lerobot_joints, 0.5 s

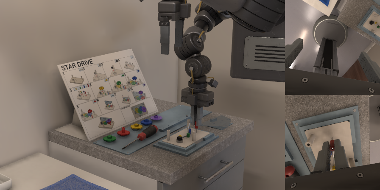R joints 72 46 -116 125 -63 -32 91, 324 -297 57, 0 0 -100, -96 29 0, 10. L joints 119 5 -86 133 -74 24 -137, 315 38 394, 0 0 -100, 0 -100 0, 110. Torso joints 925. Camera -27 1119 593, 35 -89 -29, -93 -37 0
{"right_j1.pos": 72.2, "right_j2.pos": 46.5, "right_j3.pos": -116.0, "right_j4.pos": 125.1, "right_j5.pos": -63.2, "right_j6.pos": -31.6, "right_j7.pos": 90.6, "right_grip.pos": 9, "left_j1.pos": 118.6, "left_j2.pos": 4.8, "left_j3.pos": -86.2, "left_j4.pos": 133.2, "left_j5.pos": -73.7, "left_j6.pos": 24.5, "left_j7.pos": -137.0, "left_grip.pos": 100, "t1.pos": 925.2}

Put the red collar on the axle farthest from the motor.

{"right_j1.pos": 69.5, "right_j2.pos": 46.4, "right_j3.pos": -115.9, "right_j4.pos": 122.2, "right_j5.pos": -60.7, "right_j6.pos": -32.9, "right_j7.pos": 87.1, "right_grip.pos": 19, "left_j1.pos": 118.6, "left_j2.pos": 4.9, "left_j3.pos": -86.2, "left_j4.pos": 133.2, "left_j5.pos": -73.7, "left_j6.pos": 24.5, "left_j7.pos": -137.0, "left_grip.pos": 100, "t1.pos": 925.2}
